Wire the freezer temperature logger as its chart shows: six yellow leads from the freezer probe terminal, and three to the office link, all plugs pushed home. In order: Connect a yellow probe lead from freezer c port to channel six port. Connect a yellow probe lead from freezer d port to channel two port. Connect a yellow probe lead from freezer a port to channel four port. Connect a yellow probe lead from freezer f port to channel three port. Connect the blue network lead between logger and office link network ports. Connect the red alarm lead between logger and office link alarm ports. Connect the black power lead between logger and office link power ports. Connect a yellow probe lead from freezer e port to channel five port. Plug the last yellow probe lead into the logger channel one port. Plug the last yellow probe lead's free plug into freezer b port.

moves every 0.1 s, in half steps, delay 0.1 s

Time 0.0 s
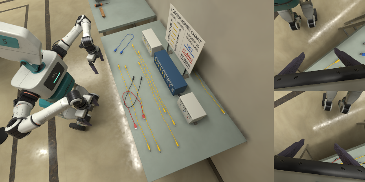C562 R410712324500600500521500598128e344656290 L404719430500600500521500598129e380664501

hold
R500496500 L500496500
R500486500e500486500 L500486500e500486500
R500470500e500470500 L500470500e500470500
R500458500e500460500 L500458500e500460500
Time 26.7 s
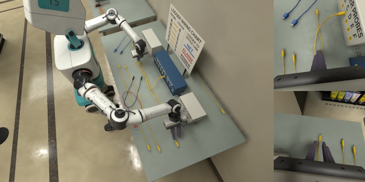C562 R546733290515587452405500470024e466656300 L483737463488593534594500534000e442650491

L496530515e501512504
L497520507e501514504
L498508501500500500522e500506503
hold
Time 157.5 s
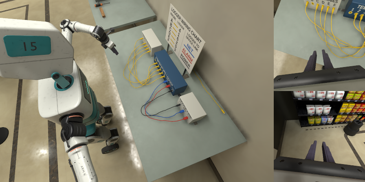C562 R525712162502569428400500498024e449659219 L439707457522595522571500429024e357655476

hold
hold
hold
R501502502
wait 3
B504500496
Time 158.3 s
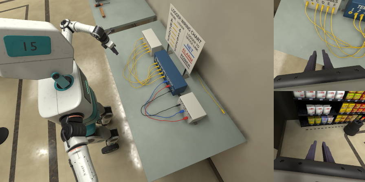C562 R525712162502570428400500498024e449659219 L439707457522595522571500429024e358655476

B517500485
R502502499 B532499471
R503504498 B543498461
L507502500500500503500 B545498460
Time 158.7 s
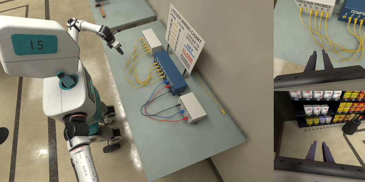C562 R523712156497570428400500503024e450659218 L454707456524595521566500425024e370655479

R499500498500502500500 L502500499 B538499467
B523500479
B507500495
R497498502 L493496500 B498500508
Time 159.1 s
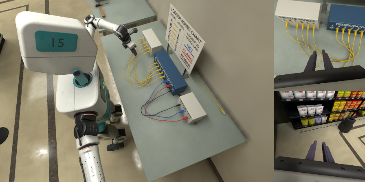C562 R521713149490570429401499513024e454659216 L479708453524595518559501420024e400654483

R498498501 B497500519
B499500528
R506500501 L501502502 B500500536
R504500502 B501500544
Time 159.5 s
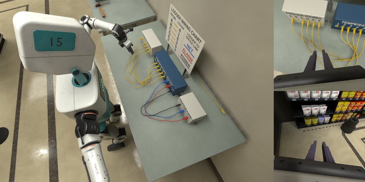C562 R532712157495570428400500506024e460659219 L470707458523595520565500424024e393654483

B501500552
R501500502500498500500 L498500501500498500500 B500500560
R501500502 B500500566
L498500501 B500500571
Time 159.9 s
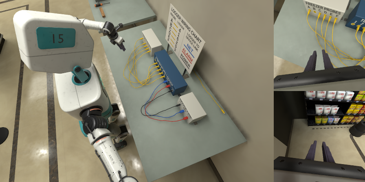C562 R562713182508570429401500489024e479658230 L450707468519595524577500436024e371655480

R501498502 B500500575
R501500502 B500500578
B500500580
R500500500 B500500580
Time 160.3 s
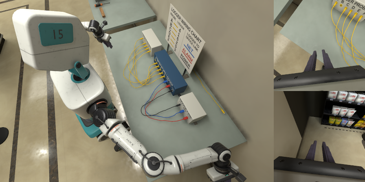C562 R595712224524570432406500466024e503658252 L420707476514595528590500456024e341655470

B500500580
B500500578
B500500575
B500500570
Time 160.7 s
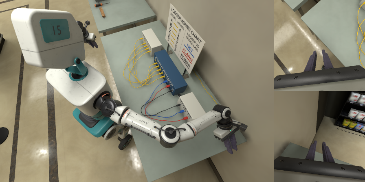C562 R618712275539570440417500445024e522658280 L387707478507595530598500478024e312655453

B500500565
B500500559
R499500498 B500500553
R500500497500500500500 B500500545
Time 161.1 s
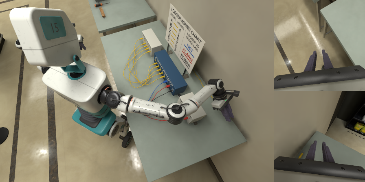C562 R627712318550569449429500430024e533658306 L362707473501595531600500498024e292655433

R500500497 B500500536
B500500527
L503500500 B500500517
R499500496 B500500508
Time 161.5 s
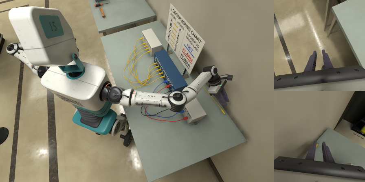C562 R629712342555569454436499423024e536658321 L349707468498595531600500508024e282655420

hold
hold
R501500502 L500500500500502500500
hold
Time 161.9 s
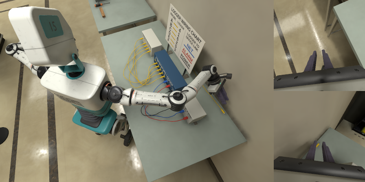C562 R629712343556569454437500422024e536659322 L348707468497595531600500508024e282655419

hold
hold
R500512500500500500517
R500526500
R501548502
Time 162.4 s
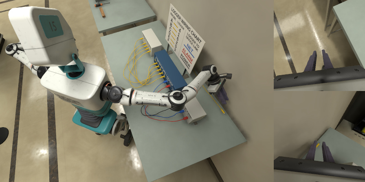C562 R629713343556570455437500422024e536659323 L348707468497595531600500508024e282655419

R502568503
R501578504
R500576503
R498556501
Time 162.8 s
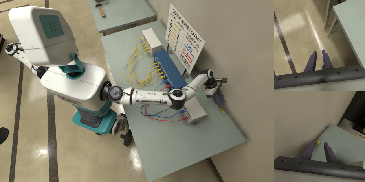C562 R629727343556569454437499422041e537660326 L348707468497595531600500508024e282655418

R500534503
hold
R500504500
hold
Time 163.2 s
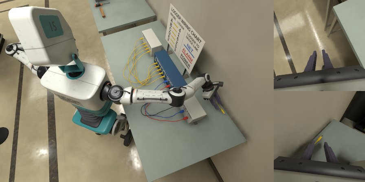C562 R629735344556569454437500422041e537662329 L348707468497595531600500508024e282655418

hold
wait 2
R500498500
hold
hold
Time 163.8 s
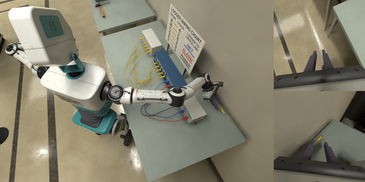C562 R629735344556569454437500422041e537662329 L348707468497595531600500508024e282655418

hold
R515500490
R528502478500502500500
R541514468
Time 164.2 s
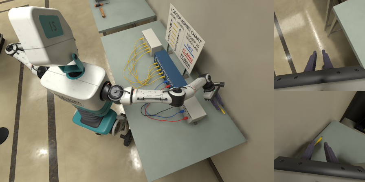C562 R631735342555569454437500423041e537662330 L348707468498595531600500508024e282655418

R546524465500504500500e497534541
R531528478e498534536 Le500500503
R511530492
R502520499
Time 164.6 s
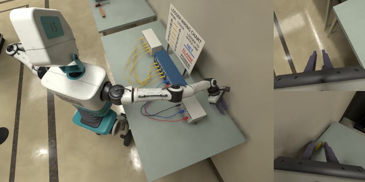C562 R638740336554570453435499424041e537668337 L349707468497595531600500508024e282655419

R500510500
R500504500
hold
hold
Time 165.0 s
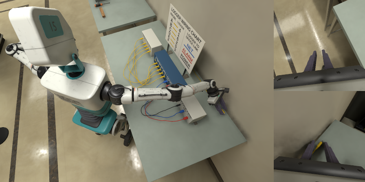C562 R638743336554570453435499424041e537670339 L348708468497595531600500508024e282655419

R500498500502500499460
hold
R500500500
hold
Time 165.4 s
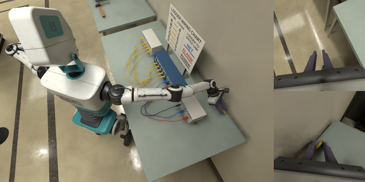C562 R638742336555570454435500424024e537669338 L348707468497595531600500508024e282655419

hold
hold
hold
hold
R500490500498488501500
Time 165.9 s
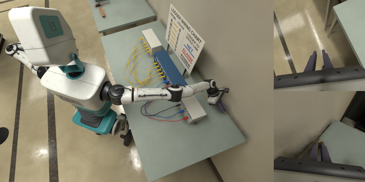C562 R638742336555570454435500424011e537669339 L348707468498595531600500508024e282655418

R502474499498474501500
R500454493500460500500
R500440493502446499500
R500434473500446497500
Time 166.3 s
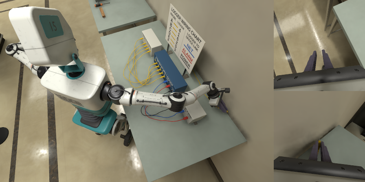C562 R639737336562569463450499414011e537664323 L348707468497595531600500508024e282655419

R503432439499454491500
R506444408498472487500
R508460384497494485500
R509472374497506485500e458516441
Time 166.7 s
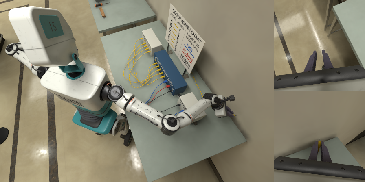C562 R639722321575565485480500402012e526667294 L348707468498595531600500508024e282655419

R506476371496510483500
R505478372496512483500
R505476372494512485500
R506476373494512485500e469512470
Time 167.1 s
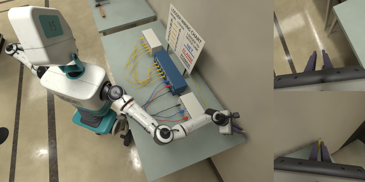C562 R640717293580555478473500404011e517669283 L348707468497595531600500508024e282654418

R506476373496512483500
R506476373496512483500
R505476372494512485500
R505478376494512485500
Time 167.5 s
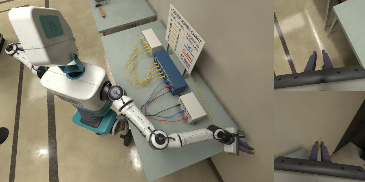C562 R641712265584545469465500406011e511671277 L348707468498595531600500508024e282655418

R506478381495510486500
R503482404495508489500
R501488436495506493500
R499494478
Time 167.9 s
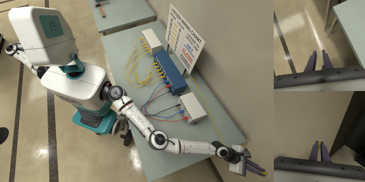C562 R642708241585536462459500409011e511672277 L348707468498595531600500508024e282655418

R494496516501498502500
R484496558503494508500
R474496592505490514500
R469496615507486517500
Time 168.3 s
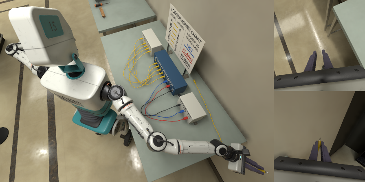C562 R640707248585539464461500408011e509671275 L348707468497595531600500508024e282655419

R466498625508484519500
R465498627508484521500
R466498629506484523500e503474500
R465498630505484521500e511482505
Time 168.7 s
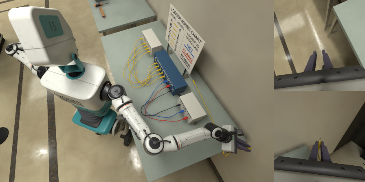C562 R632706275582552475471500404011e505664272 L348707468497595531600500508024e282655419

R465500630505484521500e517486510
R465500630505484521500e523486518 Le499498498
R466498629505484521500e530486525
R466496629503484522500e538494532
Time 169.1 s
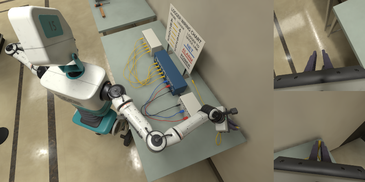C562 R625705303575565487483500402011e508661274 L348708468497595531600500508024e282654418

R465496627503484522500
R467498626502484520500
R465498627502484520500
R465496627501486522500
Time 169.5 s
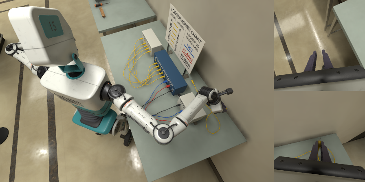C562 R618705331565576496495500400011e516659282 L348707468497595531600500508024e282654418

R466498625499484520500
R458498620499482520500
R446494614500480517500
R424492598499476516500e521512534
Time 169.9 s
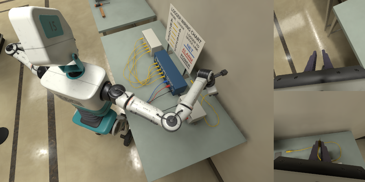C562 R609704358552585504507500400011e526659295 L348707468497595531600500508024e282654418

R401492575499470513500
R384490550499466508500
R376492529499464506500
R372492520501464504500
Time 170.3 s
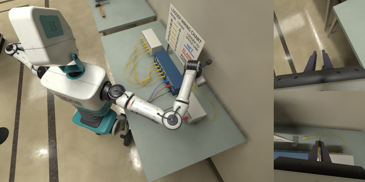C562 R586702373544589513530499405011e528660298 L348707468497595531600500508024e282654418

R372494520501464504500
R374498530500470503500e490508483
R383506546502478499500
R397514566504488495500
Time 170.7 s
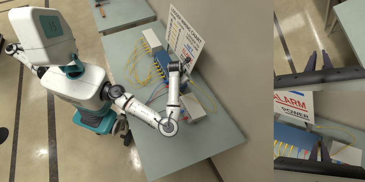C562 R559701379539589524552500415011e523661291 L348707468497595531600500508024e282654418

R410522581505498494500
R421526590507506493500
R428530592507508490500
R432530595507510490500
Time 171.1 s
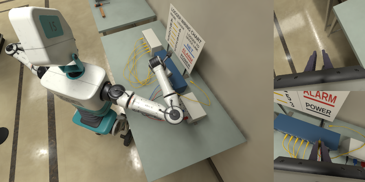C562 R540706396545585527552500415011e531660304 L348707468497595531600500508024e282654418

R432530595507510490500
R433530596507510490500e512518658
R432530595507510490500
R432526595506510488500
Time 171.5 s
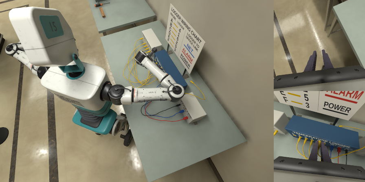C562 R526712417554580527545500411011e537665337 L348707468497595531600500508024e282655418

R432530595506510488500e457508653
R432532595506510488500e446478641
R434530593506508488500e433462631
R456538583506506491500e435460602 Le499498498
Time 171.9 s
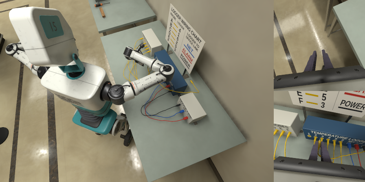C562 R512719438564573525537499407011e529665370 L348707468497595531600500508024e282655418

R488554570504504495500e453484562
R514554547503502498500e476508529
R522544524
R519526509
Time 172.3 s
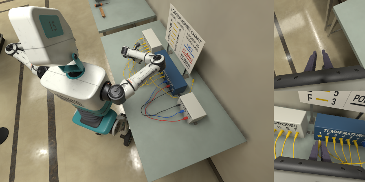C562 R510729451568569524534500406011e518662386 L348708468497595531600500508024e282654418

R508512501
hold
R500500500
hold
